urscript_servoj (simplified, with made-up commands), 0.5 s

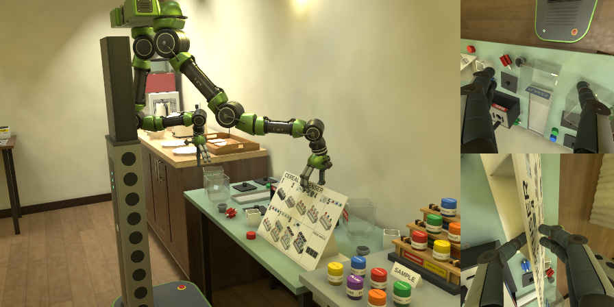R joints 42 34 53 11 -74 136, 491 -608 981, -40 -1 -92, -92 -1 40, 14, tips 0 -21 145, 12 10 147, -12 10 147. L joints -29 -20 117 -17 -105 -66, 299 85 971, -1 -36 -93, 2 93 -36, 126, tips 0 75 145, 12 -74 147, -12 -74 147. Torso joints 824. Base. Camera -429 -1952 1494, 39 89 -22, 91 -41 -4
right: servoj([0.7279, 0.5885, 0.9193, 0.2004, -1.2903, 2.3715])
right: rq_move(227)
right: set_thumb([0.000, -0.021, 0.145])
right: set_index([0.012, 0.010, 0.147])
right: set_middle([-0.012, 0.010, 0.147])
left: servoj([-0.5026, -0.3572, 2.0493, -0.2980, -1.8374, -1.1444])
left: rq_move(0)
left: set_thumb([0.000, 0.075, 0.145])
left: set_index([0.012, -0.074, 0.147])
left: set_middle([-0.012, -0.074, 0.147])
set_torso([0.824])
set_base([0.000, 0.000, 0.0000])

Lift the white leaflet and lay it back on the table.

right: rq_move(249)
right: set_thumb([0.000, -0.019, 0.145])
right: set_index([0.012, 0.004, 0.147])
right: set_middle([-0.012, 0.004, 0.147])
set_base([0.000, 0.000, 0.0001])
